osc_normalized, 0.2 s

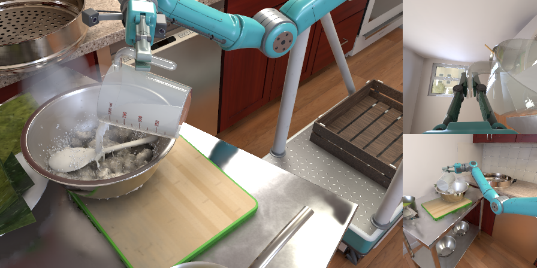R 1151 -26 1202, 57 82 -8, 10 -16 -98, 9. Camera 1488 478 1580, -51 -54 -68, -74 68 2

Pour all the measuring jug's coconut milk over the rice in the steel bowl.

[0.031, -0.047, 0.000, 0.066, 0.045, -0.004, 1.00]
